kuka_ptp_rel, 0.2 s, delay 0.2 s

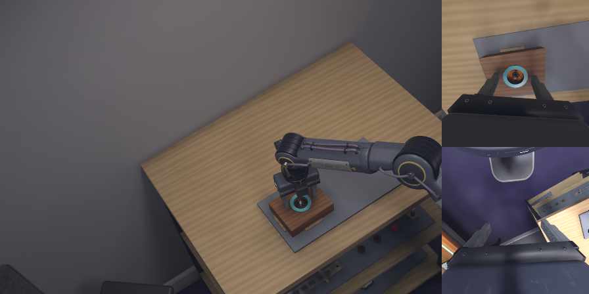R joints -24 27 25 90 -24 82 55, 377 9 252, 0 0 -100, 0 100 0, 110. L joints 30 49 -43 48 21 74 133, 440 654 70, 0 0 -100, 21 -98 0, 71. Torso joints 515. Camera -468 697 1563, 60 8 -80, -10 -98 -18

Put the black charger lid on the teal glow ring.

L: PTP_REL {A1 -5.73, A2 -0.90, A3 -0.68, A4 4.14, A5 -1.32, A6 -2.26, A7 2.57}
